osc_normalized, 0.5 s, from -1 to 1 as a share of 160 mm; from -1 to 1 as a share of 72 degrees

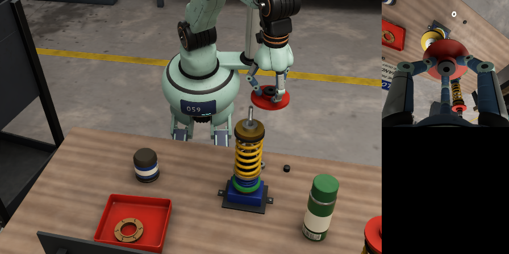R 488 234 426, -1 0 -100, 17 99 0, 40, tips 0 -28 146, 27 16 146, -22 13 146. Base. Camera 1410 129 1097, -75 -9 -65, -8 100 -4

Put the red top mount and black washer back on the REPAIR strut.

[0.022, -0.280, -0.101, 0.003, 0.001, -0.011, 0.64, 0.000, 0.000, 0.000, 0.000, 0.000, 0.000, 0.000, 0.000, 0.000, 0.000, 0.000, 0.000]
